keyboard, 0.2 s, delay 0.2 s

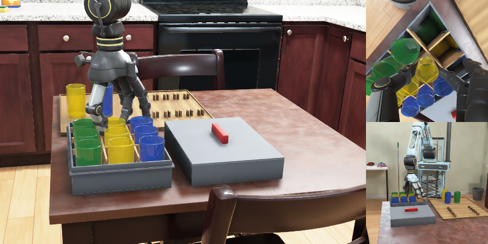R -154 386 1088, 3 100 3, 51 -4 86, 52, tips 0 -38 175, 30 95 176, 0 37 178, -30 94 176. Camera 1247, 1 33 94, 100 -3 0

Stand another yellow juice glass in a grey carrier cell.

> r21 w4 z17 thumb 0 -5 0 index 0 14 -7 middle 0 6 0 ring 0 13 -7
